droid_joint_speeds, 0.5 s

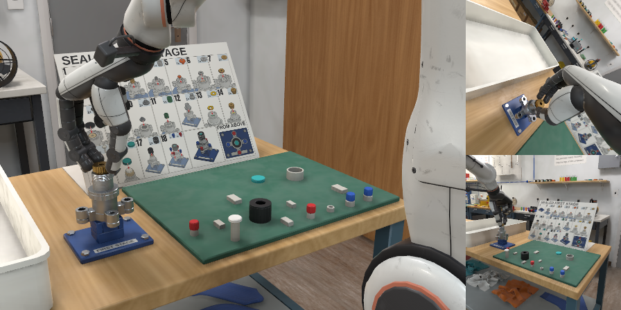R joints 0 -1 115 15 33 -52, 621 51 144, 9 -8 -99, 91 41 5, 20, tips 21 46 176, 34 87 178, 9 87 178, -14 61 80, -31 59 72. Torso joints 448. Base. Camera -97 340 406, 75 -57 -32, -61 -79 0

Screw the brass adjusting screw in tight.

[-0.19, -0.03, 0.03, -1.03, -0.08, 1.52, 0.97, -0.001, -0.001, 0.002, 0.000, 0.000, 0.001, 0.000, -0.001, 0.002, 0.000, 0.000, 0.000, 0.000, 0.000, 0.000, 0.000, 0.000, 0.000, 0.000]
